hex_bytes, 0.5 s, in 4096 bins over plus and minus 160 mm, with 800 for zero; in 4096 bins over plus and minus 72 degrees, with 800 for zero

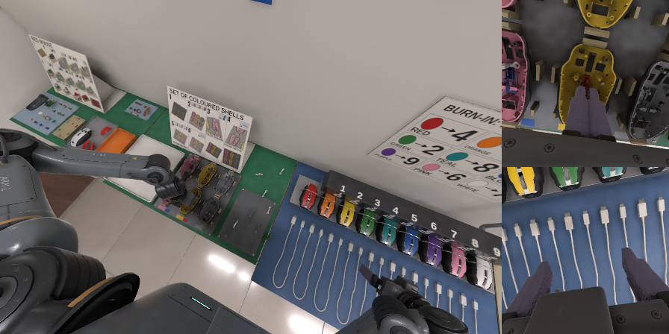R 423 648 -107, 14 94 31, 91 0 -42, 94. L -274 748 168, 0 100 0, 90 0 -43, 4. Base. Head 25 66. Camera 794, 0 91 41, 100 0 0

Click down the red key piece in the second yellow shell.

8008008008008008000007C78208B3800800800ED0800800800800800
